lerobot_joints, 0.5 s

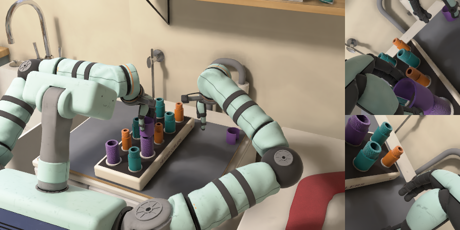R joints 112 79 -59 104 119 -90 57, 595 -197 987, -2 1 -100, 91 41 -1, 55, tips 13 5 105, 17 73 106, 4 73 105. L joints 140 37 -71 101 127 -123 137, 485 -63 1015, 0 0 -100, -100 -1 0, 40, tips 13 -12 105, 17 -65 105, 3 -64 105. Torso joints 83. Base. Camera -369 -474 1591, 81 31 -50, 36 -93 -1
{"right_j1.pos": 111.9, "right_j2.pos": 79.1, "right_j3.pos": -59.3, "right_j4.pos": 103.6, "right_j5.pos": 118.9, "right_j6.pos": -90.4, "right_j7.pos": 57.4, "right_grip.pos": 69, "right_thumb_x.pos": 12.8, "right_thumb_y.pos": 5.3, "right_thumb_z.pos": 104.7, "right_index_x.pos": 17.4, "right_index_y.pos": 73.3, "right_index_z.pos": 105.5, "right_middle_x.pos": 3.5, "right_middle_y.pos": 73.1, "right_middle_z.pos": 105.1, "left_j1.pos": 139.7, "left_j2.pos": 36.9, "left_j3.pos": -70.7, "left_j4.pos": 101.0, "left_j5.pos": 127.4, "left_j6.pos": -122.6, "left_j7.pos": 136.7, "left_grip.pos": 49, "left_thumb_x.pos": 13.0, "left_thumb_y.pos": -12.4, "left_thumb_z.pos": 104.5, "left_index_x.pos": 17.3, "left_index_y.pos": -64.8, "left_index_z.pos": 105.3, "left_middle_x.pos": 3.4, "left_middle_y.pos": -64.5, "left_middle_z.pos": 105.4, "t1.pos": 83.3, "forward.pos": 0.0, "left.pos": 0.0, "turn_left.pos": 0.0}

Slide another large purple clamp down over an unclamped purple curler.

{"right_j1.pos": 110.5, "right_j2.pos": 74.2, "right_j3.pos": -65.3, "right_j4.pos": 86.6, "right_j5.pos": 106.8, "right_j6.pos": -87.9, "right_j7.pos": 60.0, "right_grip.pos": 69, "right_thumb_x.pos": 12.9, "right_thumb_y.pos": 5.4, "right_thumb_z.pos": 104.8, "right_index_x.pos": 17.3, "right_index_y.pos": 74.1, "right_index_z.pos": 105.4, "right_middle_x.pos": 3.6, "right_middle_y.pos": 73.4, "right_middle_z.pos": 105.1, "left_j1.pos": 140.1, "left_j2.pos": 36.6, "left_j3.pos": -70.8, "left_j4.pos": 100.9, "left_j5.pos": 127.6, "left_j6.pos": -122.6, "left_j7.pos": 136.6, "left_grip.pos": 31, "left_thumb_x.pos": 14.0, "left_thumb_y.pos": -20.9, "left_thumb_z.pos": 103.5, "left_index_x.pos": 17.1, "left_index_y.pos": -58.3, "left_index_z.pos": 104.4, "left_middle_x.pos": 3.4, "left_middle_y.pos": -62.4, "left_middle_z.pos": 104.4, "t1.pos": 82.1, "forward.pos": 0.0, "left.pos": 0.0, "turn_left.pos": 0.0}
